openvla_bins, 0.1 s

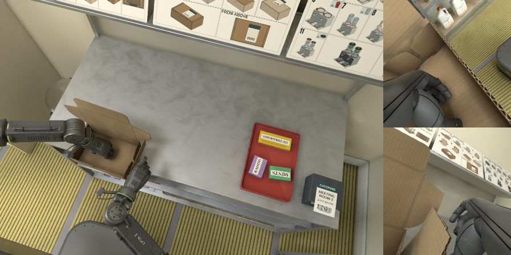R -187 133 1003, 4 -36 93, 59 -74 -31, 28, tips 13 11 90, 13 68 91, 5 36 63, -9 33 55, -18 33 50. L -372 109 1126, -31 30 90, -92 -34 -20, 35, tips 13 -15 105, 18 -63 105, 3 -64 106, -11 -64 102, -23 -65 91. Base. Camera 1829, 2 -39 -92

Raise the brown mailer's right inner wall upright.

118 124 130 128 128 128 89 128 128 128 128 128 128 128 128 128 128 128 128 128 128 128 128 128 128 128 128 128 150 128 128 128 128 128 128 128 128 128 128 128 128 128 128 128 128 128 128
